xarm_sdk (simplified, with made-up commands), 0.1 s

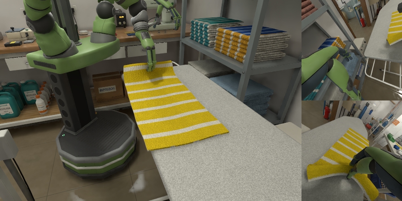R 597 -142 941, -3 3 -100, 69 -72 -4, 6, tips 15 35 146, 23 55 143, 6 55 142. L 515 198 1053, 0 0 -100, -100 0 0, 118, tips 15 27 141, 23 -110 144, 6 -110 144. Camera 996 -827 1236, -43 75 -51, 87 48 -3
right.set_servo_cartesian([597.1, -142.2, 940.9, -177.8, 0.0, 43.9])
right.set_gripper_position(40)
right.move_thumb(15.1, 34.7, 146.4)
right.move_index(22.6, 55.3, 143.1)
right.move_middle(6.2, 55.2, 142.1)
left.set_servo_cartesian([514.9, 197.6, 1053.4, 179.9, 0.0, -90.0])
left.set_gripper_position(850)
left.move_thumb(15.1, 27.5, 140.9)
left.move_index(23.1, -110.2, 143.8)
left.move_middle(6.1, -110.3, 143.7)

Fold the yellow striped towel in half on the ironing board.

right.set_servo_cartesian([602.4, -147.2, 963.2, -179.9, 0.1, 43.9])
right.set_gripper_position(0)
right.move_thumb(16.3, 57.5, 142.4)
right.move_index(20.2, 40.0, 137.7)
right.move_middle(6.1, 49.6, 140.5)
left.set_servo_cartesian([515.0, 197.7, 1053.5, 180.0, 0.1, -90.0])
